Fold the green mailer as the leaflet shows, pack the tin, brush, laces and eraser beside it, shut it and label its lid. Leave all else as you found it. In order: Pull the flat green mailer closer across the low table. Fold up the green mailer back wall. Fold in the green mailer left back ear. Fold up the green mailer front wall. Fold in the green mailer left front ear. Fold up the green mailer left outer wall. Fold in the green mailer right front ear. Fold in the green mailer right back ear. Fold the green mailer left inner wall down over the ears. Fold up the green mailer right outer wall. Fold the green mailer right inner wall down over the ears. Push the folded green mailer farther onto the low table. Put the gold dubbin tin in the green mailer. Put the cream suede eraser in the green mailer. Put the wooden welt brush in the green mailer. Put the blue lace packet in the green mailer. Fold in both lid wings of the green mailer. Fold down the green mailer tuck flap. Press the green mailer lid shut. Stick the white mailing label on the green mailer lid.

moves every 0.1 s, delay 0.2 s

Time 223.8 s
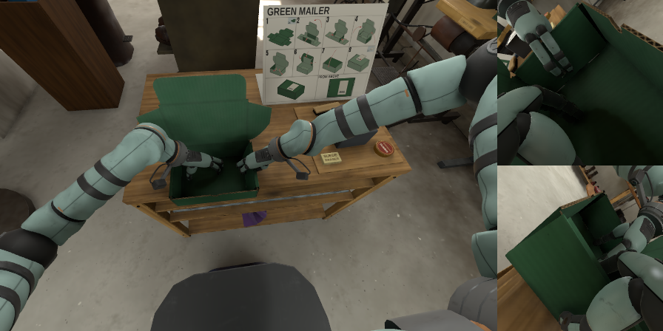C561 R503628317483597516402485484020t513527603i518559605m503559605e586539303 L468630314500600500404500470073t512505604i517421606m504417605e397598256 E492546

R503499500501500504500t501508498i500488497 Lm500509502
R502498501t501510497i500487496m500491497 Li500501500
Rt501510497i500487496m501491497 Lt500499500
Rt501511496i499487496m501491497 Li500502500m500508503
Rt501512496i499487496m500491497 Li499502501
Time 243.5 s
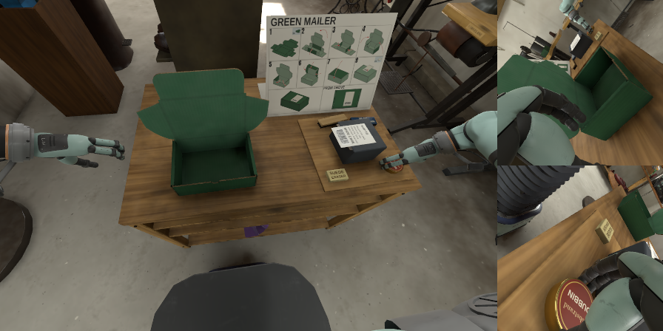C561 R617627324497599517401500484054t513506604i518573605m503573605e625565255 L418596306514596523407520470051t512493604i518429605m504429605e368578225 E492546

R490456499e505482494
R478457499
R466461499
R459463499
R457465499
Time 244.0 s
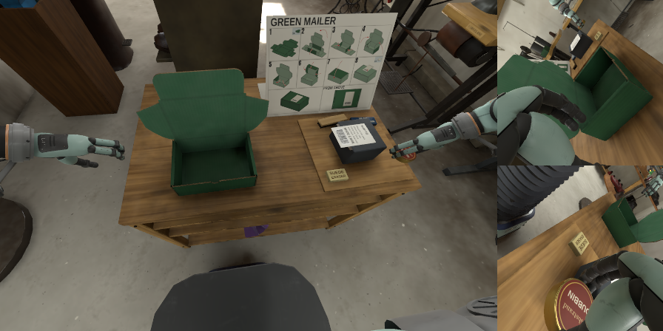C561 R608606325498599517401501484054t513506604i518573605m503573605e628554252 L418596306514596523407520470051t512493604i518429605m504429605e368578225 E492546

R455466499
R454467498
R452472496
R450479495
R448486494
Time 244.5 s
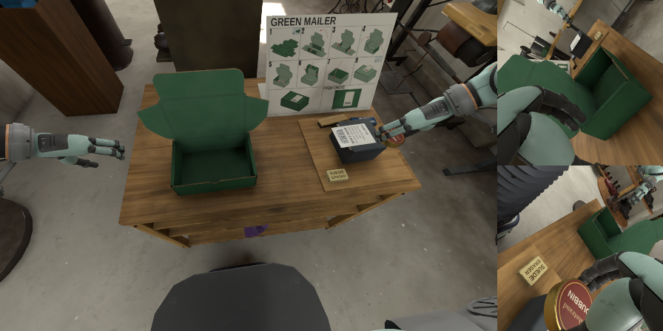C561 R586591324498599517401501484054t513506604i518573605m503573605e628545254 L418596306514596523407520470051t512493604i518429605m504429605e368578225 E492546

R446492492
R445496491
R445498491
R445499490
R445499490
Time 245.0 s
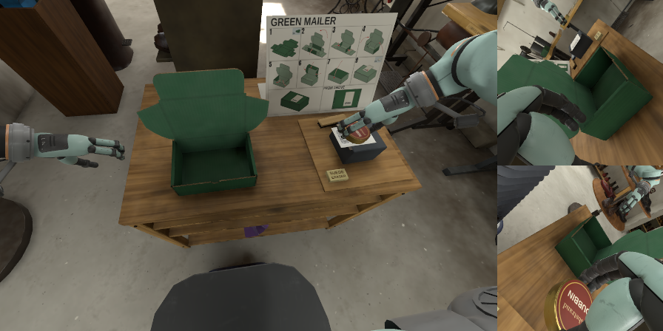C561 R557586321498599517401501484054t513506604i518573605m503573605e624549264 L418596306514596523407520470051t512493604i518429605m504429605e368578225 E492546

R445498491
R445498491t499511500i500493500
R445499492
R444501494
R445507499
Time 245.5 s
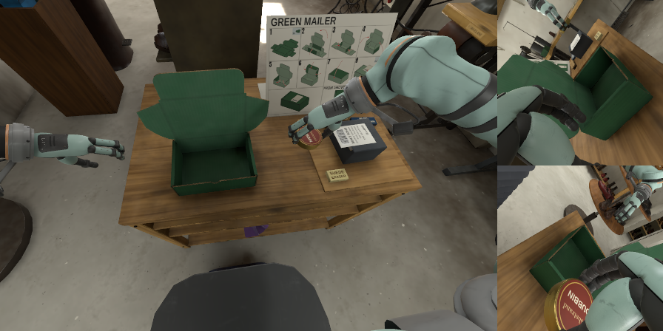C561 R528586316498599517401501484054t512506605i518573605m503573605e611557282 L418596306514596523407520470051t512493604i518429605m504429605e368578225 E492546

R447513504
R451519510
R454523515
R455525517
R455525517
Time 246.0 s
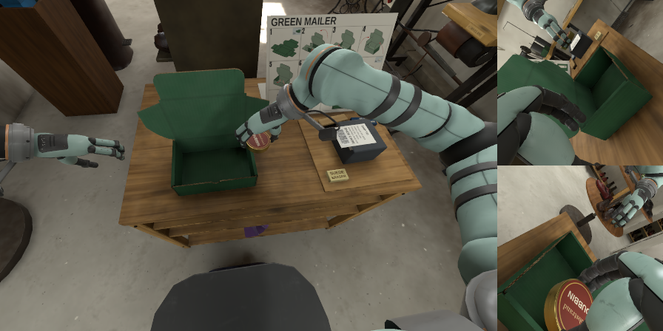C561 R500594319498599516401501484054t511506605i518573605m503573605e589567297 L418596305514596523407520470051t512493604i518429605m504429605e369578225 E492546

R455526517
R458528516
R470532511t502511500m501496500
R483537506
R493539502
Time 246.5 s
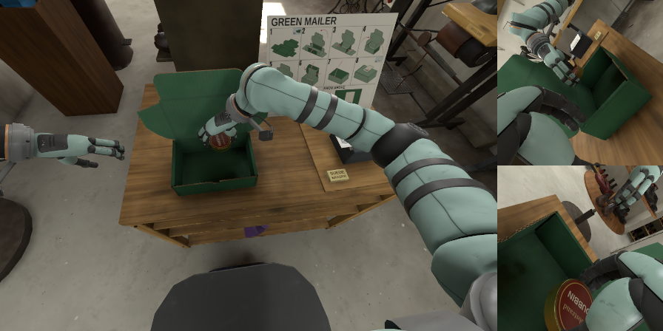C561 R477609328498599516401500484054t511506605i518573605m503573606e567577301 L418596305514596523407520470051t512493604i518429605m504429605e369578224 E492546

R498538500
R500531499
R501521499
R501510499
hold
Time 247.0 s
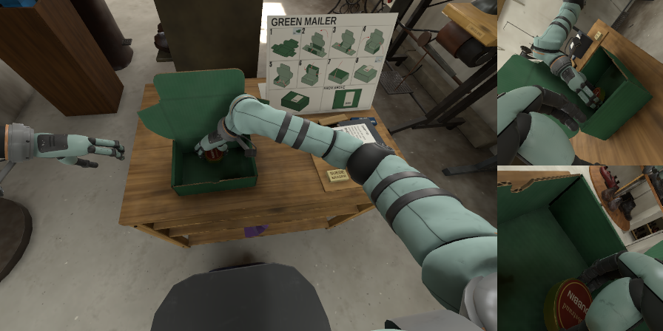C561 R474628329498599517401500484054t513506605i518573605m503573606e563586297 L418596305514596523407520470051t512493604i518429605m504429605e369578225 E492546

hold
Rt500509500i499495500m500497500
Rt500503500i500498500m500499500
Rt500499500i500501500m500501500
Rt500499500i500501500m500501500
R501499499t500498500i500502500m500502500
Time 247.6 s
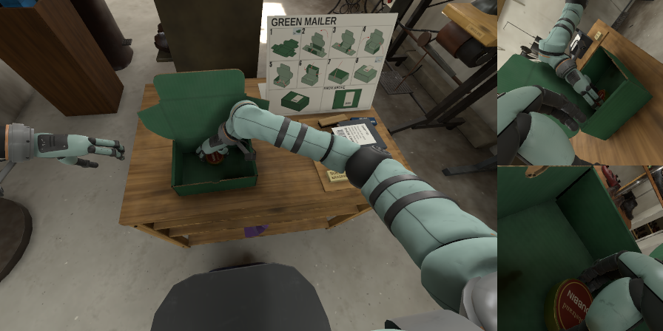C561 R474630329498599517401500484056t512505605i518574605m503574606e563586297 L418596305514596523407520470051t512493604i518429605m504429605e369578225 E492546

Rt500498500i500502500m500503500
Rt500495500i500505500m500506500
hold
hold
Rt500498500
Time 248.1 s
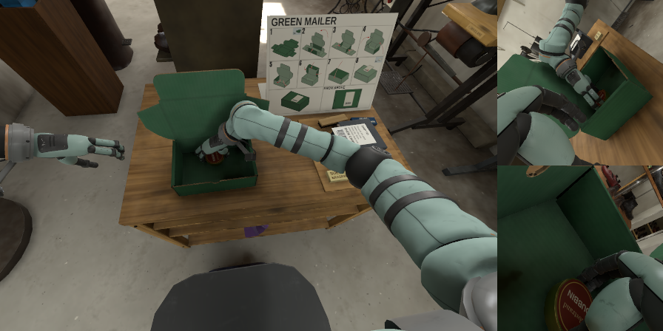C561 R474630329497599517401500484066t512500605i518579605m503580606e563586296 L418596305514596523407520470051t512493604i518429605m504429605e369578225 E492546

hold
R501494499e498502500
R501488499
R500480499
R501473500
R502464499
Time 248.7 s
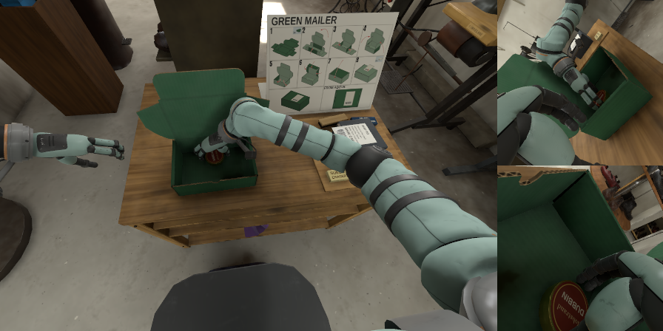C561 R474625329498598517401500484069t512498605i518580605m503580606e564585297 L419596305514596523407520470051t512493604i518429605m504429605e369578224 E492546

R507459498t500499500i499501500
R522464496499500500500
R538474494498500500500i500502500m500501500
R548484492497500500500i500501500
R552490491496500499500t500499500i500501500m500502500
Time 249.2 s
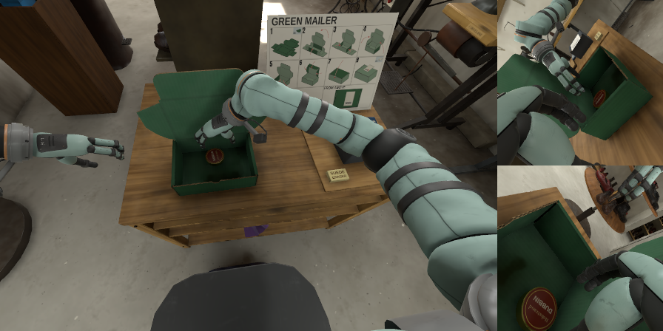C561 R485607327497599516401500484071t512497605i518581605m503581606e573576300 L419596305514596523407520470051t512493604i518429605m504429605e369578224 E492546

R553493491
R553495492497500499500t500498500i500501500
R553497491496500500500i500501500
R553499491496499500500i500502500m500502500
R553500491496499499500i500501500
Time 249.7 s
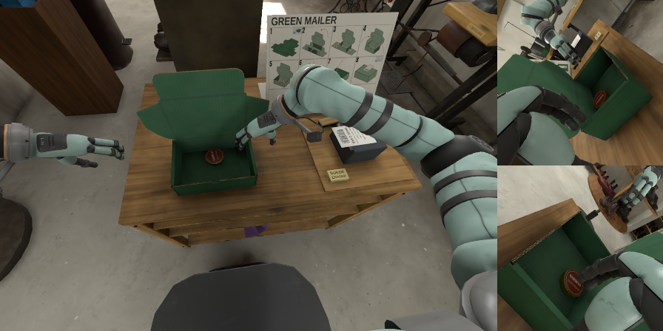C561 R511604323498599511401500485075t512495605i518583605m503582606e598570290 L418596305514596523407520470051t512493604i518429605m504429605e369578224 E492546

R553500492497500499500t501499500i500501500m500502499e533490471
R553500492497500499500
R553502491497500499500t500498500i500501500m500501500
R553505491497500499500i500501500
R552508492497500499500i500501500m500501500
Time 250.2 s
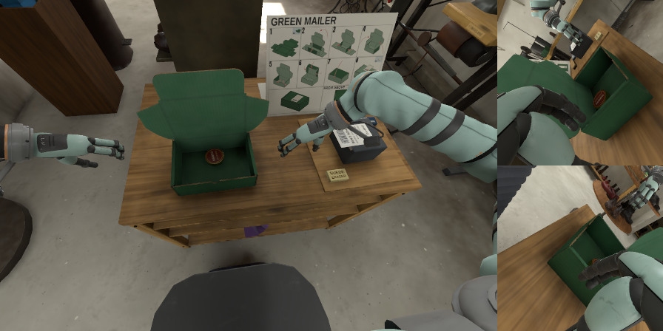C561 R539605319499600506401500484079t513494605i518585605m503585605e616563274 L418596305514596523407520470051t512493604i518429605m504429605e368578225 E492546

R551510492497500499500t500499500i500501500
R548511492497500499500m500501500
R538510493497500499500
R528507495
R515503497
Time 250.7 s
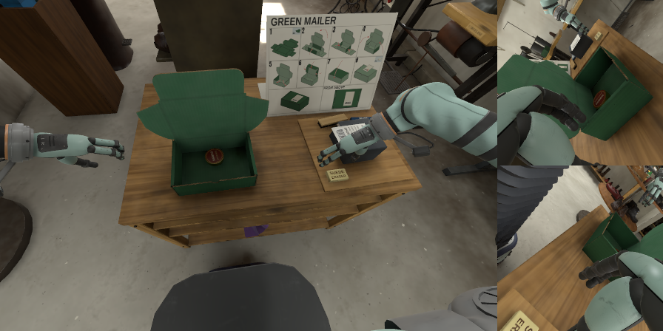C561 R564610315499600501401499484081t513492604i518586605m503586605e625556260 L418596306514596523407520470051t512493604i518429605m504429605e368578225 E492546

hold
hold
hold
R502509499500502500500
R503521499500503500500
R503528499500502500500
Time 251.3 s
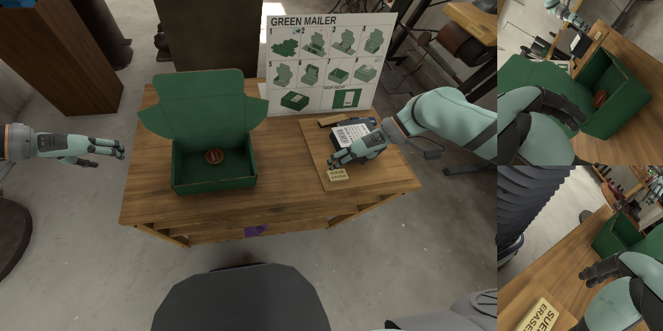C561 R568613314500600500401500485081t513492604i518586605m503586605e626556258 L418596306514596523407520470051t512493604i518429605m504429605e368578225 E492546

R501531499500501500500
R500527499
R500519499
R500509499
hold
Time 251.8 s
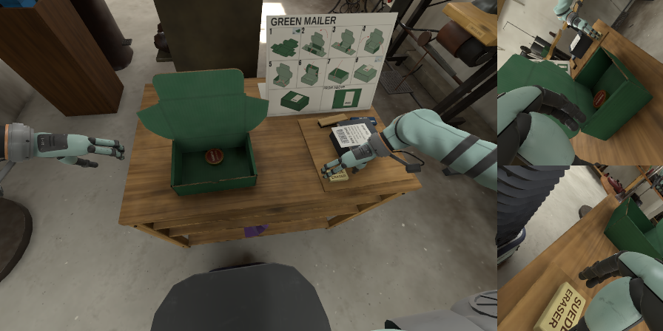C561 R569627314500600500401500487081t513492604i518586605m503586605e624566258 L418596305514596523407520470051t512493604i518429605m504429605e368578225 E492546

hold
Rt500504500i500498500m501498500
Rt500506500i500496500m501495500
Rt500506500i500496500
Rt500505500i500496500m500495500
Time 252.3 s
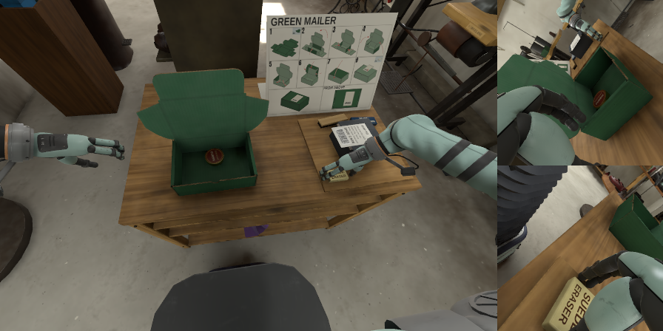C561 R569629314500600500401500487075t513496604i518584606m504584605e624566258 L418596306514596523407520470051t512493604i518429605m504429605e368578225 E492546

Rt500505500i500495500m500495500
Rt500506500m500495500
Rt500506500i500496500m500495500
Rt500506500i500496500m500495500
Rt500505500i500496500m500495500
